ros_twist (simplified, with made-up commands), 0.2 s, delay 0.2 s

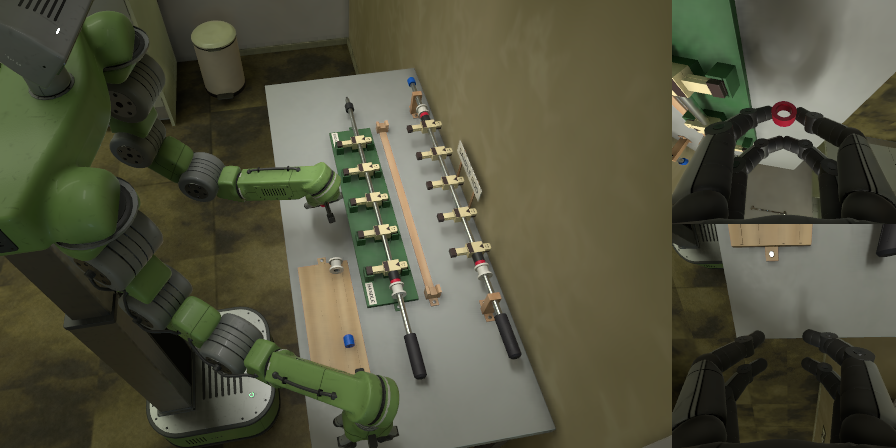R 459 -469 137, 0 2 -100, 100 1 0, 41, tips 19 -29 146, 18 29 147, -18 29 146, -18 -29 146. L 469 189 78, 6 50 -87, -99 -10 -12, 19, tips 18 17 145, 18 -18 146, -18 -5 141, -18 4 141. Base. Camera 373 -697 1231, 8 56 -82, 99 -17 -1

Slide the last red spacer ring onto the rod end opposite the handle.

right_twist: {linear: {x: 0.000, y: 0.000, z: 0.000}, angular: {x: 0.00, y: 0.00, z: 0.00}}
right_gripper: {position: 0.042}
right_thumb: {thumb_x: 0.000, thumb_y: 0.000, thumb_z: 0.000}
right_index: {index_x: 0.000, index_y: 0.000, index_z: 0.000}
right_middle: {middle_x: 0.000, middle_y: 0.000, middle_z: 0.000}
right_ring: {ring_x: 0.000, ring_y: 0.000, ring_z: 0.000}
left_twist: {linear: {x: 0.088, y: 0.272, z: 0.020}, angular: {x: 0.01, y: -0.17, z: -0.07}}
left_gripper: {position: 0.005}
left_thumb: {thumb_x: 0.000, thumb_y: 0.000, thumb_z: 0.000}
left_index: {index_x: 0.000, index_y: 0.000, index_z: 0.000}
left_middle: {middle_x: 0.000, middle_y: 0.000, middle_z: 0.000}
left_ring: {ring_x: 0.000, ring_y: 0.000, ring_z: 0.000}
cmd_vel: {linear: {x: 0.000, y: 0.000}, angular: {z: 0.00}}
